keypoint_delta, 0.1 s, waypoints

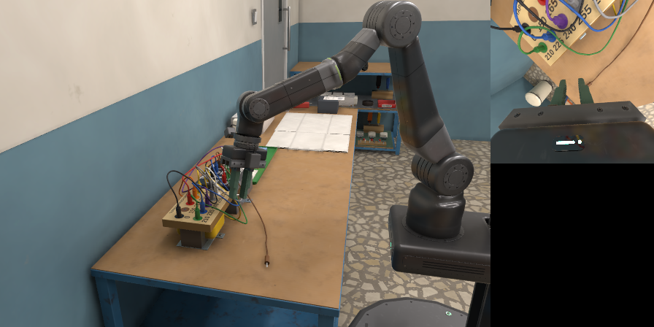R -32 467 941, -19 96 -22, 77 28 57, 23. Base. Camera 628, -1 38 93, 100 3 0

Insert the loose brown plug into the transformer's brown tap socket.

R514524528519489461531486441 B500499500
